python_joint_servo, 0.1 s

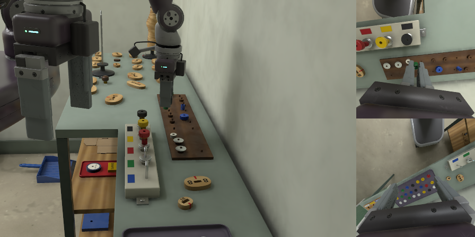R joints 5 -6 21 113 0 52 -5, 353 -215 264, 0 0 -100, 0 100 0, 94. L joints 19 15 34 106 -1 25 -16, 371 297 102, 0 1 -100, -4 100 1, 13. Torso joints 682. Base. Camera 572 -602 442, -17 91 -39, 98 20 5
right.servo_j([0.090, -0.099, 0.361, 1.972, -0.002, 0.909, -0.089])
right.gripper.move(0.094)
left.servo_j([0.331, 0.256, 0.601, 1.849, -0.014, 0.435, -0.277])
left.gripper.move(0.013)
torso.move(0.682)
base.move(0.000, 0.000, 0.000)

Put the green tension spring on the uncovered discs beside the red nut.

right.servo_j([0.091, -0.099, 0.361, 1.972, 0.000, 0.909, -0.091])
left.servo_j([0.156, 0.217, 0.611, 1.894, 0.008, 0.423, -0.052])
left.gripper.move(0.010)
